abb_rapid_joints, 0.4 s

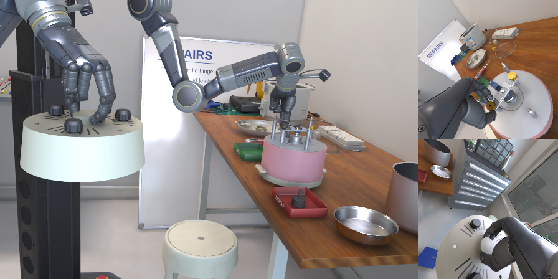R joints 69 42 -54 127 46 -103 12, 409 -268 306, 0 0 -100, 99 15 0, 32, tips 14 23 124, 24 69 125, 6 71 125, -10 43 56, -22 42 51. L joints 6 37 19 78 -52 -108 75, 449 456 188, 0 0 -100, 44 -90 0, 22, tips 15 -28 124, 23 -66 125, 7 -66 126, -10 -41 66, -22 -40 59. Torso joints 638. Base. Camera 927 -674 460, -53 80 -28, 81 58 9
T_ROB_R: MoveAbsJ [68.8,42.4,-54.1,126.7,46.1,-103.4,11.8], vmax, fine, tool0;
T_ROB_R: g_MoveTo 31.6;
T_ROB_R: Set_thumb [14.4,23.2,124.0];
T_ROB_R: Set_index [23.9,68.8,124.9];
T_ROB_R: Set_middle [6.1,70.8,124.8];
T_ROB_R: Set_ring [-10.0,43.0,55.7];
T_ROB_R: Set_little [-21.8,41.6,50.8];
T_ROB_L: MoveAbsJ [6.4,37.3,19.3,78.2,-51.8,-108.0,75.0], vmax, fine, tool0;
T_ROB_L: g_MoveTo 22.2;
T_ROB_L: Set_thumb [15.4,-28.5,124.3];
T_ROB_L: Set_index [23.5,-65.5,125.3];
T_ROB_L: Set_middle [6.7,-65.8,125.7];
T_ROB_L: Set_ring [-9.8,-40.5,65.7];
T_ROB_L: Set_little [-21.8,-39.7,59.0];
Set_torso [638.3];
Set_base [0.0,0.0,0.0];

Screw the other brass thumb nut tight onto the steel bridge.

T_ROB_R: MoveAbsJ [68.8,42.5,-54.0,126.7,46.2,-103.5,11.8], vmax, fine, tool0;
T_ROB_R: g_MoveTo 16.6;
T_ROB_R: Set_thumb [17.6,50.3,115.9];
T_ROB_R: Set_index [21.8,55.4,121.3];
T_ROB_R: Set_middle [6.0,57.5,119.8];
T_ROB_R: Set_ring [-10.4,42.6,55.7];
T_ROB_R: Set_little [-21.1,40.7,51.6];
T_ROB_L: MoveAbsJ [6.5,37.4,19.3,78.0,-51.7,-107.8,74.9], vmax, fine, tool0;
T_ROB_L: g_MoveTo 13.5;
T_ROB_L: Set_thumb [15.4,-32.5,124.3];
T_ROB_L: Set_index [23.5,-60.5,125.3];
T_ROB_L: Set_middle [6.7,-60.8,125.7];
T_ROB_L: Set_ring [-9.9,-40.5,65.8];
T_ROB_L: Set_little [-20.8,-38.7,59.8];
